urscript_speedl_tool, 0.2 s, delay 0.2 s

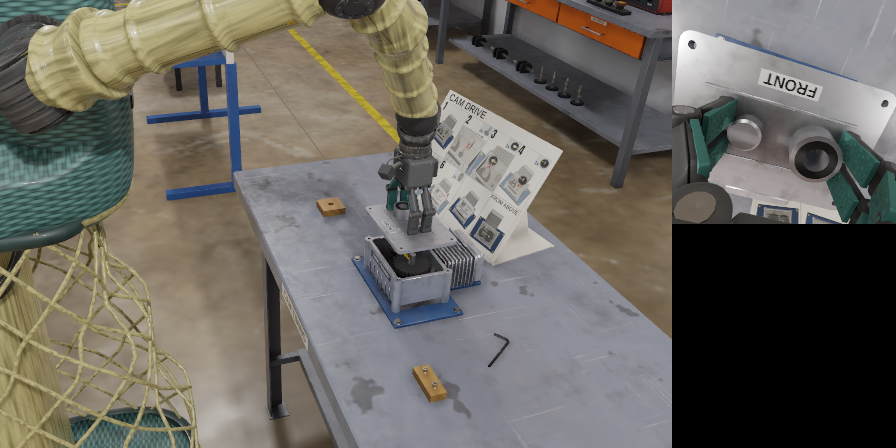R 169 722 1230, 0 100 0, -34 0 94, 93. Base. Camera 1757, 1 52 86, 100 -3 0

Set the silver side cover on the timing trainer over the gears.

speedl(in_tool([0.000, 0.000, 0.000, 0.03, -0.03, 0.01]), a=5)
rq_move(65)
set_base([0.000, 0.000, 0.00])
